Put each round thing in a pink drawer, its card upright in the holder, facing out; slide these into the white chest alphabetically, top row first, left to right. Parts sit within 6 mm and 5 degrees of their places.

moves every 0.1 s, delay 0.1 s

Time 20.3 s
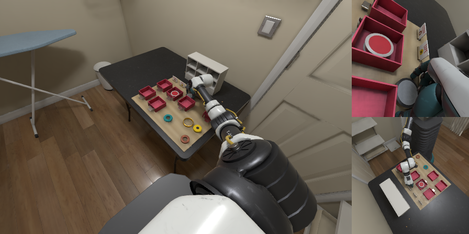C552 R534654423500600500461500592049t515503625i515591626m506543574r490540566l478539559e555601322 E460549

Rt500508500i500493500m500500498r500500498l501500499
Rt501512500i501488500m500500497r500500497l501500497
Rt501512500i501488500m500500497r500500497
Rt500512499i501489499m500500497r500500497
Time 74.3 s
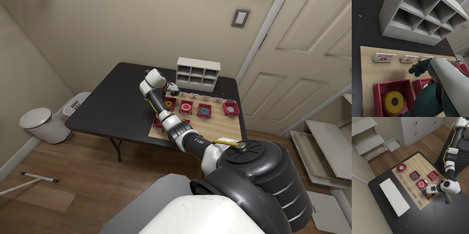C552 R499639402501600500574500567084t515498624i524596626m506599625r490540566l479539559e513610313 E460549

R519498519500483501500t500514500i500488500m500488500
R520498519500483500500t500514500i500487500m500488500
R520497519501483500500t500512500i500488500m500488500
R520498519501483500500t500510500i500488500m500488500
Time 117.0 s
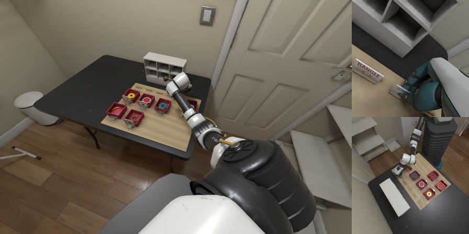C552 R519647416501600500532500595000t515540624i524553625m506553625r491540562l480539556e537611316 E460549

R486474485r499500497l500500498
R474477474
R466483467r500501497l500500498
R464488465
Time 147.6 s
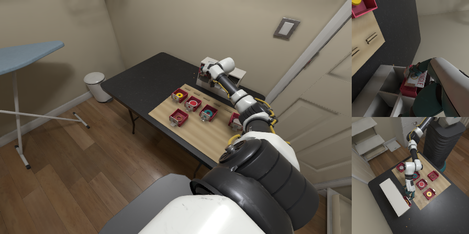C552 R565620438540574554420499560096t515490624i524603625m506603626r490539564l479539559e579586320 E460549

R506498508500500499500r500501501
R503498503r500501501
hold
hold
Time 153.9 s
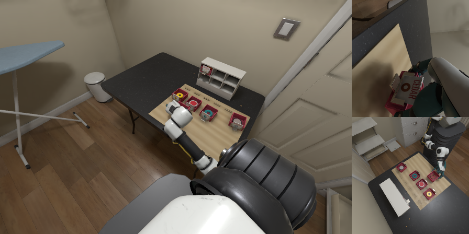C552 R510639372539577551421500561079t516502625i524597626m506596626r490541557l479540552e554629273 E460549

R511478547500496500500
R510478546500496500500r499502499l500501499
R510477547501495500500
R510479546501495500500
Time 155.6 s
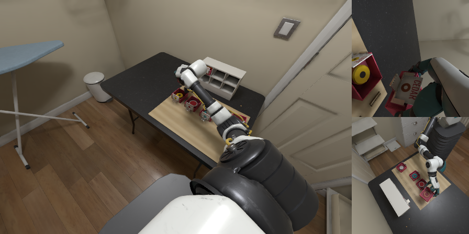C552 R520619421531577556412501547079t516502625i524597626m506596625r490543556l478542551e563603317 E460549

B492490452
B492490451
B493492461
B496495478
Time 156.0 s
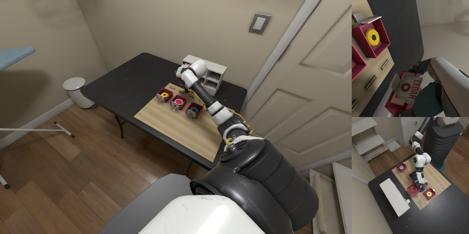C552 R521619421531577556412500547079t516502625i524597626m506596625r490543556l478542551e563603317 E460549

hold
hold
hold
hold
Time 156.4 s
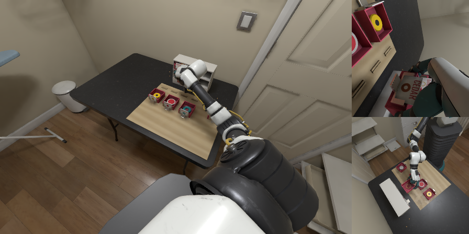C552 R520618421530577557412500547079t516502625i524597626m506596625r490543556l478542551e562603317 E460549

hold
hold
hold
hold
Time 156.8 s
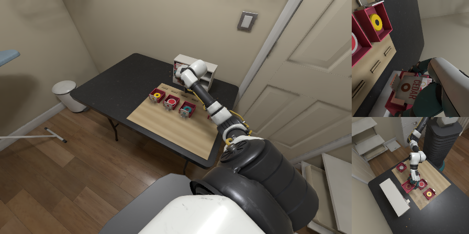C552 R520619421531577556412501547079t516502625i524597626m506596625r490543556l478542551e562603317 E460549

R505498507
R510499517501499499500
R513499522502499499500
R513499523
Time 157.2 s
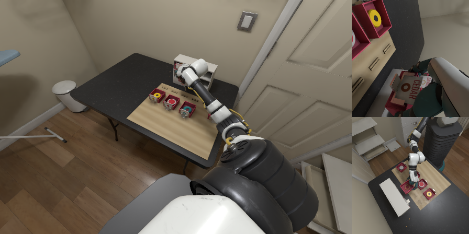C552 R523619425531576557411501546079t516502625i524597626m506596625r490543556l478542551e561602319 E460549

R512498522
R512498521
R512498522
R512498522
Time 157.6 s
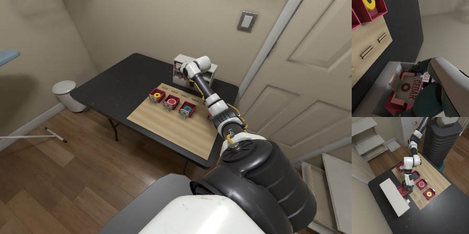C552 R528619436531576558411501546079t516502625i524597626m506596625r490543556l478542551e556598324 E460549

R510498518
R506499511
hold
R501498499
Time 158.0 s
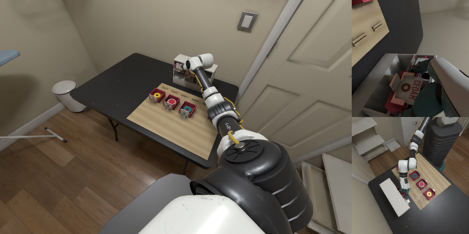C552 R533620444531576558411501546079t516502625i524597626m506596625r490543556l478542551e551593329 E460549

hold
Rt498520500
hold
hold
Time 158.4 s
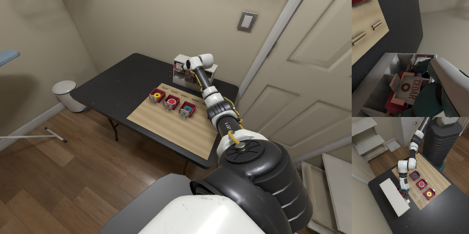C552 R533620444531576558411501546079t515502625i524597626m506596625r490543556l478542551e550593329 E460549

R500497498
hold
R501497498
hold
R500497498
hold
Rt500510500i499497500m500494500
Rt501500500i500499500m500500501
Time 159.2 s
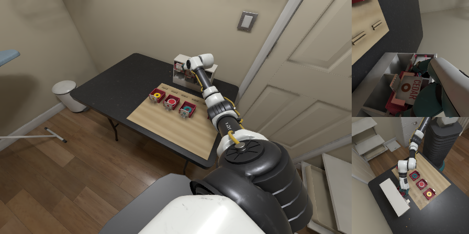C552 R533620444531576558411501546079t514502625i524597626m506596625r490543556l478542551e551593329 E460549

Rt500498500i500502500m500502500
Rt500496501i500504500m500504500
hold
hold
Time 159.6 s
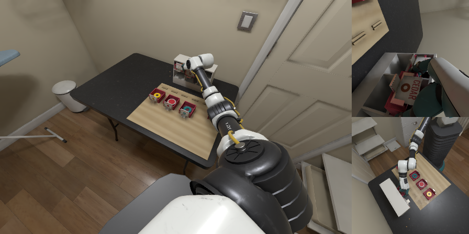C552 R533620444531575558411501546085t515499625i524600626m507598626r490543556l478542551e551593329 E460549

Rt500501500
R500499499t500502500
Rt500502500
Rm500501500
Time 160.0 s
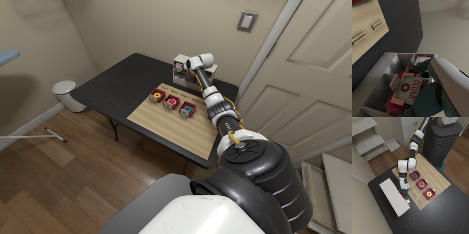C552 R533620444531575558411501546088t514498625i524602626m507600626r490543556l478542551e551593329 E460549

Rt500501500
R500498498
hold
R498498493
R493497483i501499500
R490497476t500497500i500499500m500501500r500499502l500499501
R489496474t501496500i500499500r500500504l500498504
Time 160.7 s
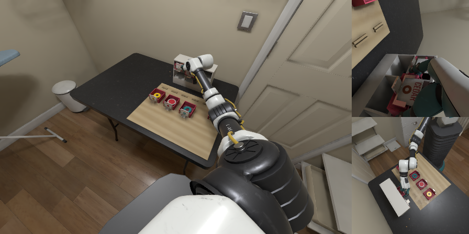C552 R532620441531575558411501546088t514498625i524601626m507601626r490543556l478542551e553595327 E460549

R498497478t501496499i499500500r500499503l501497504
R513498484i500501500r500499506l501499505
R524498491t500498500r500499504
R529497495r500500504l501500502
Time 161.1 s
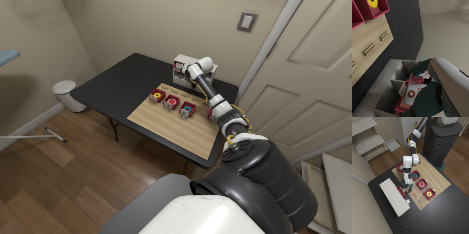C552 R532620433531575558411501546092t515494625i524601626m507601626r490541560l478539555e564598321 E460549

R525497502r500500502l500500502
R517497512r500500502
R510498516l500500502
R506498512
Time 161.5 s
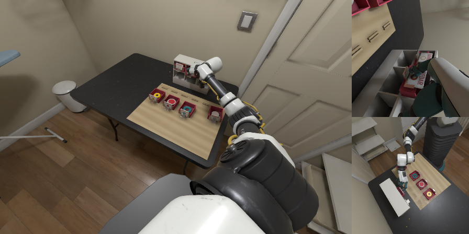C552 R542619435531575558411501546094t515493624i524601626m507602626r490541564l478539558e570593321 E460549

R504498506r500499501
hold
hold
R495497489
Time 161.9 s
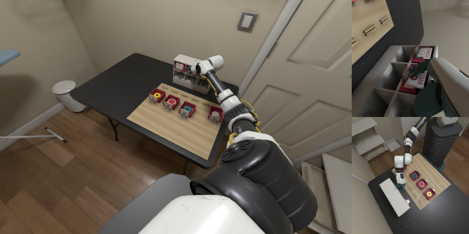C552 R544619438531576558411501546094t515493624i524601626m507602626r490540566l478539559e567592323 E460549

R489498478t500498500i500502500m500502500
R482501467500497500500
R476505460500494500500
R473509458500491500500
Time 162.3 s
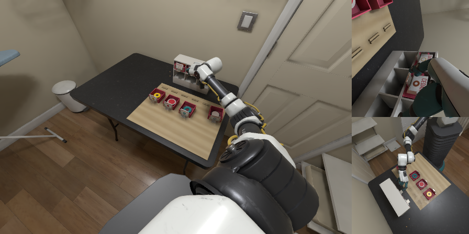C552 R539620430530575559411501545096t515491624i524602626m507603626r490540566l478539559e575592318 E460549

R472511459499490501500
R471512461499490501500
R471512461499489500500
R472512460499489500500
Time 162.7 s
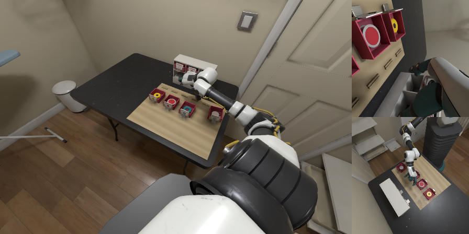C552 R527625413521576562405501532096t515491624i524602626m507603626r490540566l478539559e585591311 E460549

R471512460499490501500
R471512460499490501500
R471512460500489500500
R472512462500489500500
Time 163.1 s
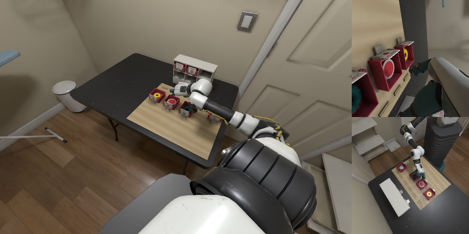C552 R514631396511576564401500516096t515491624i524602626m507603626r490540566l478539559e587595305 E460549

R473511464499490500500
R478509469499492500500
R484506478500494501500
R491502488
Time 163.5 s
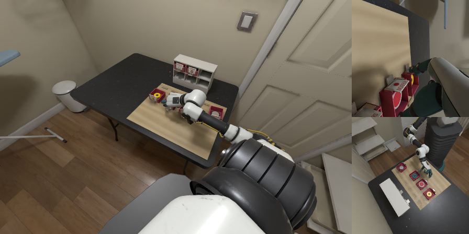C552 R502636381502576565400501502096t515491624i524602626m507603626r490540566l478539559e583605297 E460549

R497500496499499500500
hold
hold
hold
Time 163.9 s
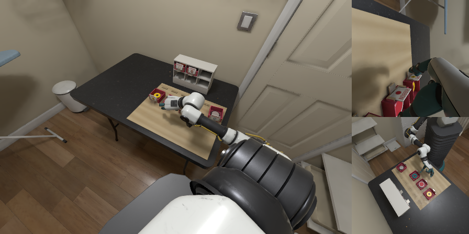C552 R500637378500577564400500499096t515491624i524602626m507603626r490540566l478539559e582607295 E460549

hold
R499498500
R498499500
hold
hold
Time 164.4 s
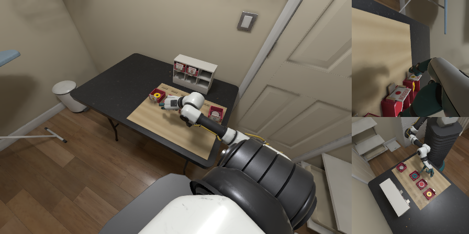C552 R500637378499577564400500499096t515491624i524602626m507603626r490540566l478539559e581608295 E460549

hold
B499499496
B497494483
B494489467
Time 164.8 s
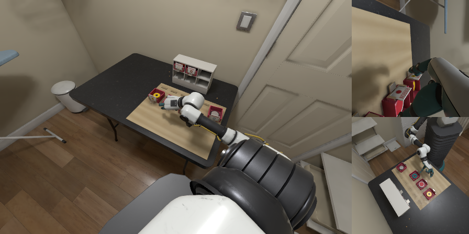C552 R500637378500577564400500499096t515491624i524602626m507603626r490540566l478539559e581608295 E460549

B491484452
B488480441
B487478435
B487479436
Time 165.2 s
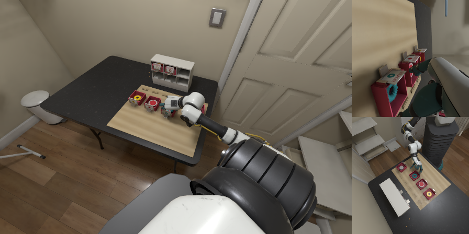C552 R501638378500577564400500499096t515491624i524602626m507603626r490540566l478539559e579607297 E460549

B489481443
B491485454
B494490468
B498496486
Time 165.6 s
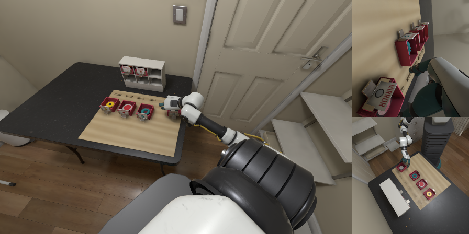C552 R499637378499577564400500499096t515491624i524602626m507603626r490540566l478539559e579608296 E460549

hold
hold
hold
hold
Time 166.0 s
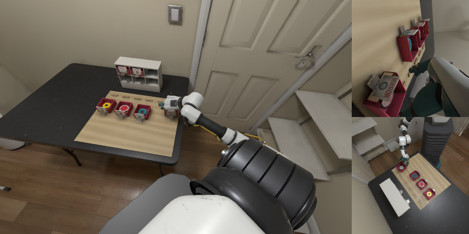C552 R500637378500577564400500499096t515491624i524602626m507603626r490540566l478539559e581608295 E460549

hold
hold
hold
R499507500
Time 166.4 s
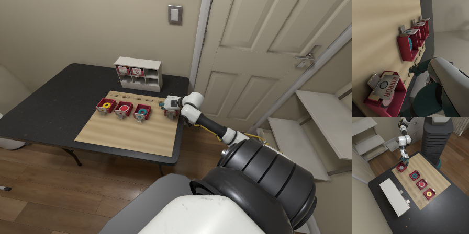C552 R500637378500577564400500499096t515491624i524602626m507603626r490540566l478539559e581608295 E460549

R499515501
R500520500
R500522499
R500519499
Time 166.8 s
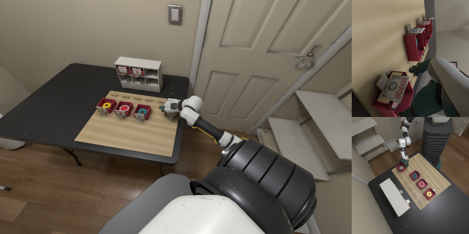C552 R500645379500577564400500499096t515491624i524602626m507603626r490540566l478539559e578612292 E460549

R499512499
R499505499
hold
Rt501500500
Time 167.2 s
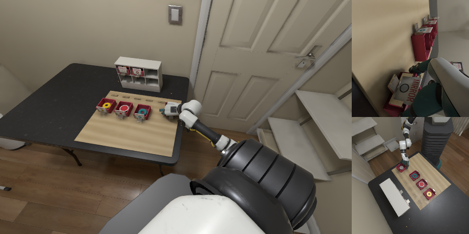C552 R500650379500577564400500499096t514490624i524602626m507603626r490540566l478539559e575615289 E460549

Rt501501501i500497500m500495500
Ri500491500m500489500
Ri500496500m500489500
Rt501502500i500506498m500495500
Rt500510502i500505500m500501500r500500499
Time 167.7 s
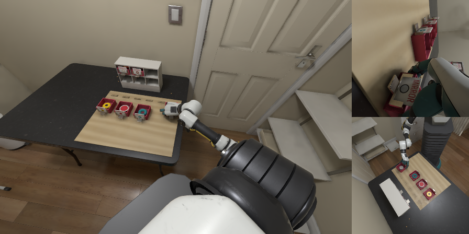C552 R500650379500577564400500499089t515491624i524597626m507593626r490540566l478539559e575615289 E460549

Rt501518503i499498501m500497500r500500497l501500497
Rt501526502i499487502m499491499
Rm499488499r500500497
Rm500487499r500500497l501501498
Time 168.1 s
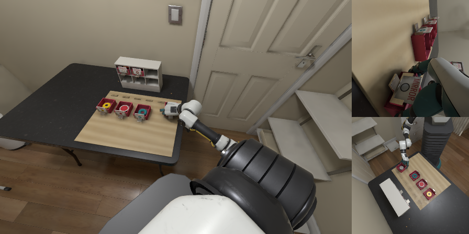C552 R500650379500577564400500499080t515501626i523597627m506595625r490540563l479539557e575615289 E460549

Rt500518500i500493501l501501498
Rr500500497l500501498
R499497500i500494501r500501497l500500498
R497487501
R492475504r500501497l500501498
R479469512500502500500
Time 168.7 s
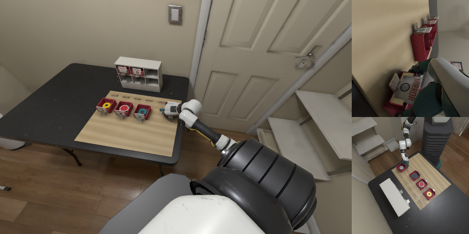C552 R500648379500577564400500499079t516501625i524596626m507595625r490541559l479540553e575615290 E460549

R468470521500503500500
R461471525500503500500t499518501r500501499l500501499
R460472526500504499500
R460473526501504499500
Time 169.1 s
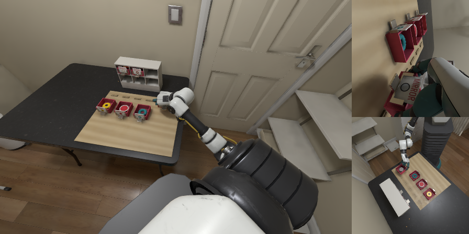C552 R488636387502577564400500503079t516501625i524596626m507594625r490541557l478541552e556620297 E460549

R461472525501503500500
R462472524500503500500
R463473523501504500500
R469477519
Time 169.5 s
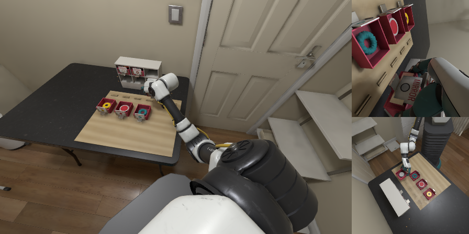C552 R471625399506577563400501508080t515501625i524596626m507594625r490542556l478542551e527618306 E460549

R478483513501502500500
R489490506
R497495501
hold
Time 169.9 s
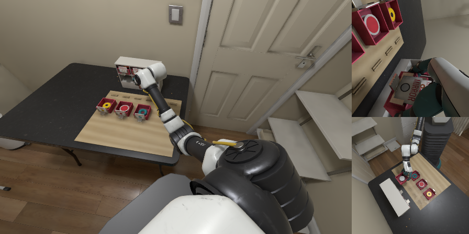C552 R461618406508577564401501511080t515501625i524596626m507594625r490542556l478542551e514612311 E460549

hold
hold
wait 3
R501498498
Rt498518500r499501499
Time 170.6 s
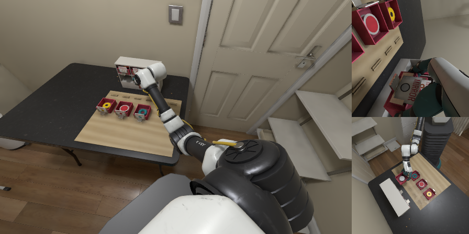C552 R461618406508577564401501511080t515501625i524596626m507594625r490542556l478542551e514612311 E460549

hold
hold
R501498509501500500500
R503499519502500501500
